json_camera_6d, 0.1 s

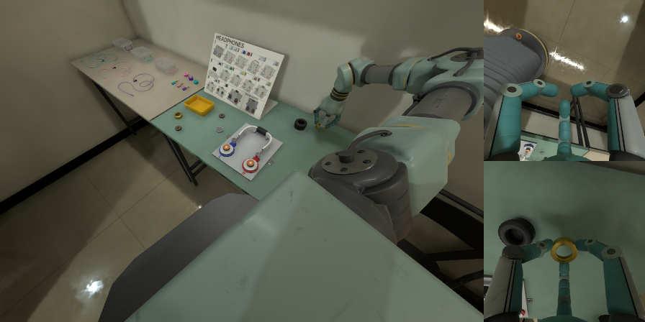R 369 -164 747, -1 57 82, 50 71 -49, 37, tips 0 -28 146, 23 14 146, -22 12 146. L -470 296 262, 0 57 82, -96 23 -16, 22, tips 0 19 133, 17 -10 132, -17 -9 133. Base. Head -41 55. Camera 584, 0 -57 -82
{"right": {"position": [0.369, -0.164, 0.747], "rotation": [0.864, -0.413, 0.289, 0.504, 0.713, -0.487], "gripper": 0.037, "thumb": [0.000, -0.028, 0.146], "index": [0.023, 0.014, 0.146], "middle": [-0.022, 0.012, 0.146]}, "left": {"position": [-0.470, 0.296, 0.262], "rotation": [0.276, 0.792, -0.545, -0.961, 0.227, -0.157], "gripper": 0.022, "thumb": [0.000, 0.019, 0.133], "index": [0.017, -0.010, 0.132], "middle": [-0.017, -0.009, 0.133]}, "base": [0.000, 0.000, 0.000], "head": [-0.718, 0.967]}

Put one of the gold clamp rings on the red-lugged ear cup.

{"right": {"position": [0.338, -0.171, 0.698], "rotation": [0.716, -0.572, 0.399, 0.698, 0.591, -0.404], "gripper": 0.022, "thumb": [0.000, -0.016, 0.142], "index": [0.010, 0.005, 0.140], "middle": [-0.011, 0.005, 0.141]}, "left": {"position": [-0.470, 0.296, 0.262], "rotation": [0.276, 0.793, -0.544, -0.961, 0.228, -0.156], "gripper": 0.022, "thumb": [0.000, 0.018, 0.133], "index": [0.017, -0.010, 0.132], "middle": [-0.016, -0.009, 0.133]}, "base": [0.000, 0.000, 0.000], "head": [-0.716, 0.967]}
